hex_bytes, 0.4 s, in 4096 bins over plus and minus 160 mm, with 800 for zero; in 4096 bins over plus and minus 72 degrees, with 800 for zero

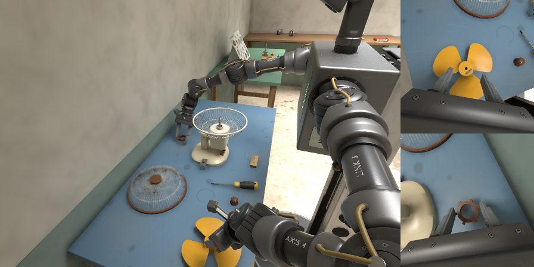R -125 687 1026, -25 86 -44, -87 0 49, 57. L 32 638 393, -34 86 39, 76 0 65, 64. Base. Camera 728, -2 55 84, 100 3 0

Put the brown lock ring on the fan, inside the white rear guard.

8468017778008008009248027FE7FB8008008006AD800800800
